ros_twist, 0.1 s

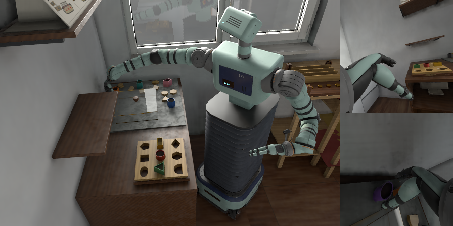R 373 -800 96, 0 2 -100, -5 -100 -2, 72, tips 13 -3 105, 20 81 105, 5 81 105. L 309 247 163, 27 -74 -62, -84 14 -53, 81, tips 13 10 103, 18 -89 104, 3 -90 105. Base. Camera 1075 487 1005, -55 -55 -63, -68 73 -6

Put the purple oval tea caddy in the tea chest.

right_twist: {linear: {x: 0.000, y: -0.004, z: -0.007}, angular: {x: -0.03, y: 0.02, z: -0.04}}
right_gripper: {position: 0.072}
right_thumb: {thumb_x: 0.000, thumb_y: 0.000, thumb_z: 0.000}
right_index: {index_x: 0.000, index_y: 0.000, index_z: 0.000}
right_middle: {middle_x: 0.000, middle_y: 0.000, middle_z: 0.000}
left_twist: {linear: {x: 0.000, y: 0.000, z: 0.000}, angular: {x: 0.00, y: 0.00, z: 0.00}}
left_gripper: {position: 0.081}
left_thumb: {thumb_x: 0.000, thumb_y: 0.000, thumb_z: 0.000}
left_index: {index_x: 0.000, index_y: 0.000, index_z: 0.000}
left_middle: {middle_x: 0.000, middle_y: 0.000, middle_z: 0.000}
cmd_vel: {linear: {x: 0.000, y: 0.000}, angular: {z: 0.00}}
